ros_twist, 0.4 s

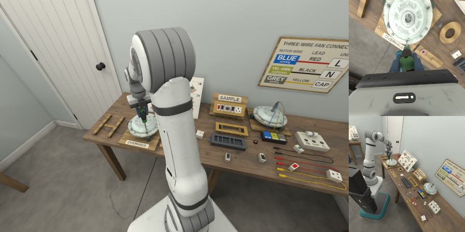R 536 -71 219, 1 0 -100, -13 -99 0, 31. Base. Head -35 43. Camera -9 103 706, 60 -42 -68, -57 -82 0

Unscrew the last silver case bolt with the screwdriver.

twist: {linear: {x: 0.000, y: -0.005, z: 0.000}, angular: {x: -0.02, y: 0.00, z: 2.26}}
gripper: {position: 0.022}
cmd_vel: {linear: {x: 0.000, y: 0.000}, angular: {z: 0.000}}
head: {pan: 0.00, tilt: 0.00}
